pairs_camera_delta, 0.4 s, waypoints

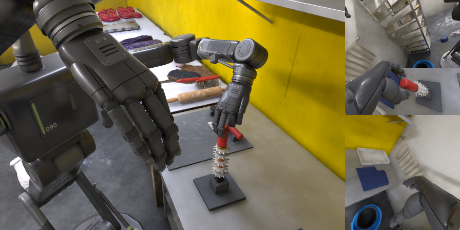R -48 26 338, 4 83 56, 82 30 -50, 96, tips 15 -12 123, 21 106 124, 4 106 125, -13 107 122, -28 104 102. L 155 37 735, 3 83 55, 56 -47 68, 39, tips 16 -20 124, 25 -72 125, 6 -76 125, -10 -42 58, -22 -41 53. Base. Camera 731, -4 -83 -55

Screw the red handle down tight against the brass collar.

R: position x=+0 y=+0 z=+0 | L: position x=-10 y=-43 z=-26 rotation rx=-0.5 ry=-11.7 rz=-7.7 grip=+23 thumb thumb_x=-1 thumb_y=+11 thumb_z=+0 index index_x=-1 index_y=-13 index_z=+0 middle middle_x=+1 middle_y=-9 middle_z=+0 ring ring_x=+0 ring_y=+3 ring_z=+6 little little_x=+1 little_y=+2 little_z=+6 | base forward=+0 left=+0 turn_left=+0.0
